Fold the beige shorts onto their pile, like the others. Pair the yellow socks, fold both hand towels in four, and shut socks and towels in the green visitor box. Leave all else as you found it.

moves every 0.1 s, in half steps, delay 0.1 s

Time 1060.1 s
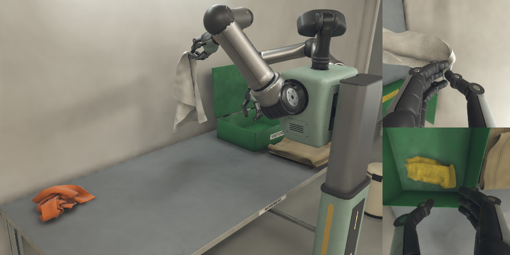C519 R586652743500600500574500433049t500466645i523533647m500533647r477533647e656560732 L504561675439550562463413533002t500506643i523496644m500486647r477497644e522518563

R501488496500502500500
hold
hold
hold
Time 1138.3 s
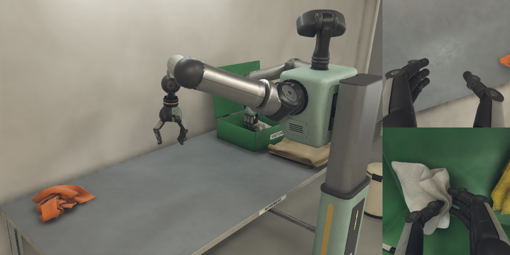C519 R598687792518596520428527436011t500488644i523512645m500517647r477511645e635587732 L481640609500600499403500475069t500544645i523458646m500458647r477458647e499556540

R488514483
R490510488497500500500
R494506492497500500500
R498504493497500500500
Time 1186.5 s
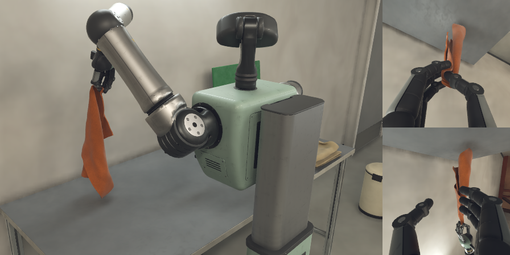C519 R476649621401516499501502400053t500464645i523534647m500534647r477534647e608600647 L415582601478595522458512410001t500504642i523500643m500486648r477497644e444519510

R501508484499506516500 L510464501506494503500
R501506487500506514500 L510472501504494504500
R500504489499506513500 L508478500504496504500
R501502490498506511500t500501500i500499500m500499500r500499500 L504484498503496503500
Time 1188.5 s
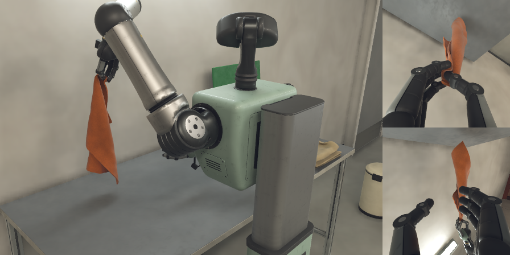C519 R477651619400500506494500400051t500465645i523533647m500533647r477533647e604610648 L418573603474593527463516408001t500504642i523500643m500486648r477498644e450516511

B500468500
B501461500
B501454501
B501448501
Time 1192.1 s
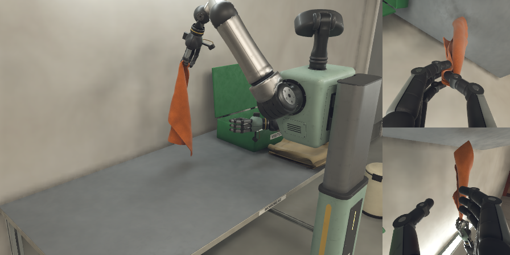C519 R555651698400500504496500400051t500465645i523533647m500533647r477533647e680610729 L496573682473593526465516408001t500504642i523500643m500486648r477498644e528516589

hold
hold
hold
hold
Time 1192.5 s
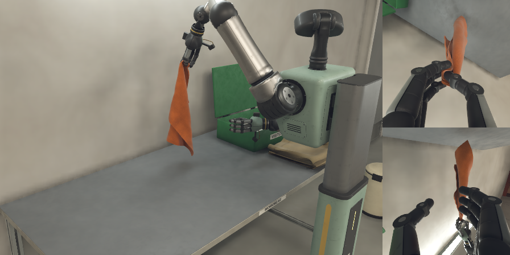C519 R555651698400500504496500400051t500465645i523533647m500533647r477533647e680610729 L496573682473593526465516408001t500504642i523500643m500486648r477498644e528516589

hold
hold
hold
hold
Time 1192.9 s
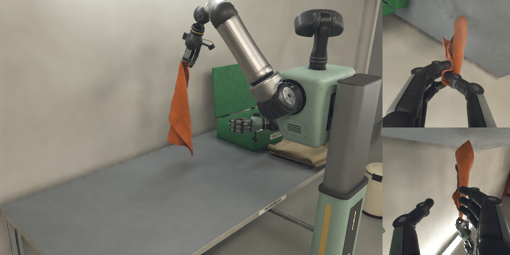C519 R555651698400500504496500400051t500465645i523533647m500533647r477533647e680610729 L496573682473593526465516408001t500504642i523500643m500486648r477498644e528516589

hold
hold
hold
hold
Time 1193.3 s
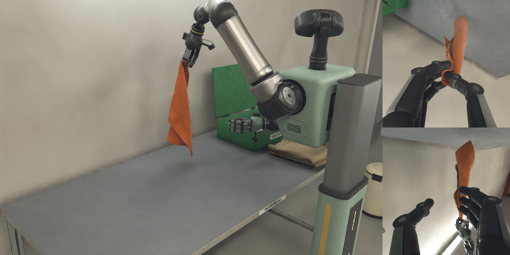C519 R555651698400500504496500400051t500465645i523533647m500533647r477533647e680610729 L496573682473593526465516408001t500504642i523500643m500486648r477498644e528516589

hold
hold
hold
hold
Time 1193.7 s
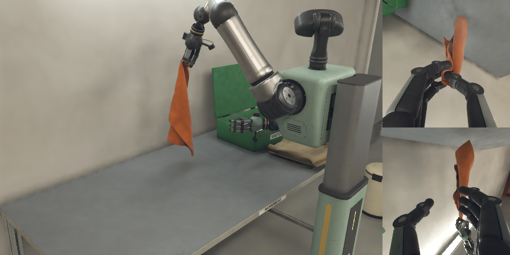C519 R555651698400500504496500400051t500465645i523533647m500533647r477533647e680610729 L496573682473593526465516408001t500504642i523500643m500486648r477498644e528516589

R496500499500496500500
R490500502500494500500t500501500i500499500m500499500r500499500
R480500506500492500500t500504500i500498500m500498500r500498500
R472502509500488500500t500501500i500499500
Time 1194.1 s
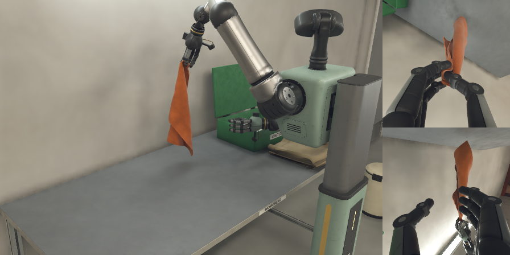C519 R553651699400500501499500400050t500465645i523533647m500533647r477533647e679609729 L496573682473593526465516408001t500504642i523500643m500486648r477498644e528516589

R465504514501488501500t500503500i500499500
R458504515500488503500t500501500
R452506516499486501500i500499500
R450506519500486500500m500499500r500499500
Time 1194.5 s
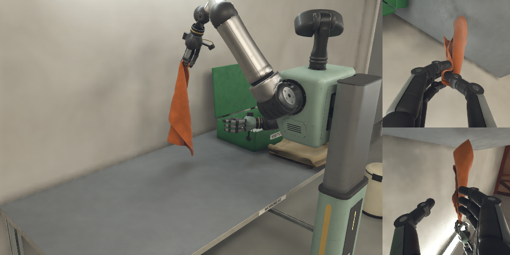C519 R545652702400499492508499400047t500467645i523532647m500532647r477532647e672609731 L496573682473593526465516408001t500504642i523500643m500486648r477498644e528516589

R448506517500486500500i500499500e451496509
R448506514500486500500i500499500e446496507
R448508512500486500500i500499500m500499500
R449506510501486501500t500501500i500499500m500499500r500499500
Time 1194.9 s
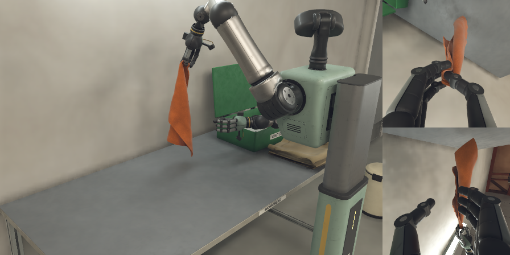C519 R533654706402499481519499402046t500467645i523531647m500531647r477531647e662609732 L496573682473593526465516408001t500504642i523500643m500486648r477498644e528516589

R455506507501486501500i500499500
R458506504500486500500i500499500m500499500r500499500
R458506498500488500500i500499500
R457506493500488500500t500501500i500499500m500499500r500499500
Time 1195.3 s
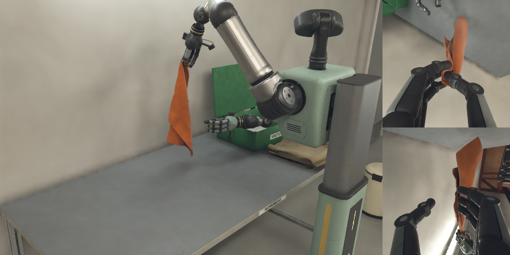C519 R523656707404498471529500404045t500468645i523530647m500530647r477530647e652611731 L496573682473593526465516408001t500504642i523500643m500486648r477498644e528516589

R456506489500488500500
R451506485500488500500i500499500m500499500r500499500
R450508480500488500500
R451506482500488500500
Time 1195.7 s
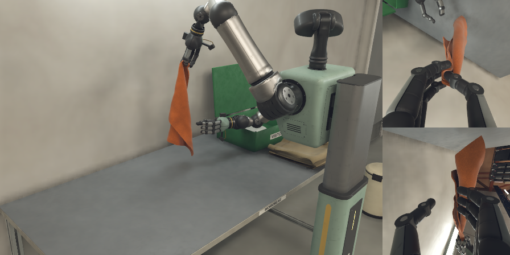C519 R513658704408497462538500408043t500469645i523530647m500530647r477530647e641614729 L496573682473593526465516408001t500504642i523500643m500486648r477498644e528516589

R454506482501490501500t500501500i500499500m500499500r500499500
R456506480501490501500e441516478
R460504481500490500500
R501500499500500500500
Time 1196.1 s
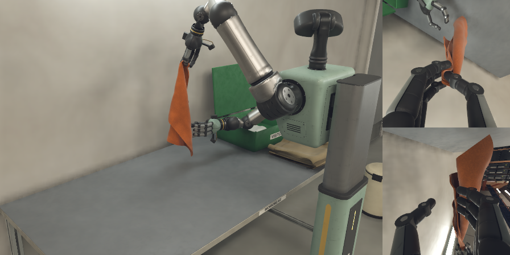C519 R505659701410497456544500410042t500469645i523529647m500529647r477529647e635617726 L496573681473593526465516408001t500504642i523500643m500486648r477498644e528516589

Rt500504499i500498499m500498499r500497499
hold
Ri500498500
Rm500499500r500499500
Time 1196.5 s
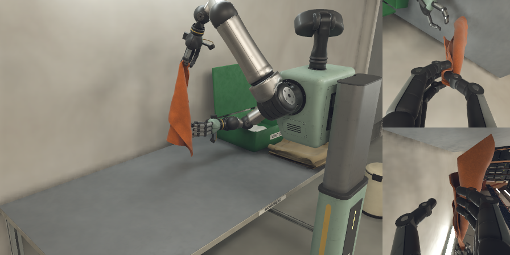C519 R505659701410497456544500410038t500472644i523527646m500527646r477527646e634617726 L496573681473593526465516408001t500504642i523500643m500486648r477498644e528516589

Rt500498501i500501501m500501501r500501501
hold
R500496497501500496500
R500494497503498491500t500499500
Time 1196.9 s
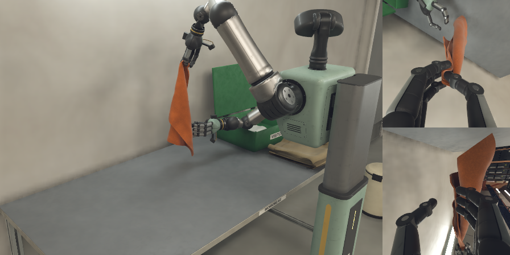C519 R505659701410497456544500410040t500471645i523528647m500528647r477528647e634616726 L496573681473593526465516408001t500504642i523500643m500486648r477498644e528516589

R500486500505498489500
R501484496507498487500
R501484496507498487500
R498486496507496487500
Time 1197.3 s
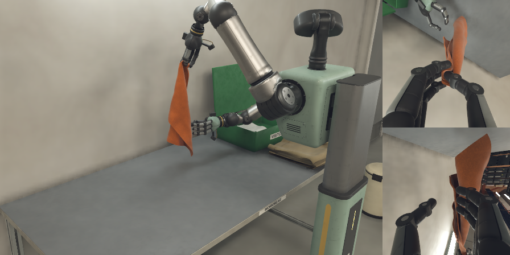C519 R505657701411506455545500411040t500471645i523528647m500528647r477528647e635609729 L496573681473593526465516408001t500504642i523500643m500486648r477498644e528516589

R494490495505496489500
R489492495505496491500
R484496491503496494500
R477496489501496496500
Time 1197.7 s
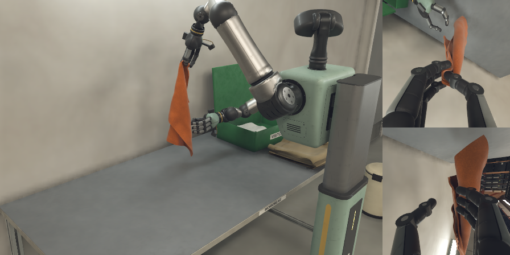C519 R503656700413515453548500412040t500471645i523528647m500528647r477528647e632604729 L496573682473593526465516408001t500504642i523500643m500486648r477498644e528516589

R476496488504496496500
R476494488504496496500
R480496489
R486496492500498497500
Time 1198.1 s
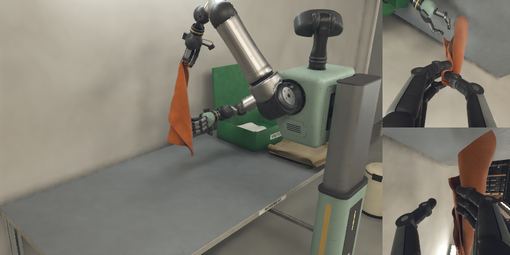C519 R498655698415518451550500414040t500471645i523528647m500528647r477528647e627603728 L496573681473593526465516408001t500504642i523500643m500486648r477498644e528516589

hold
R499498499501500499500
R501500499
hold
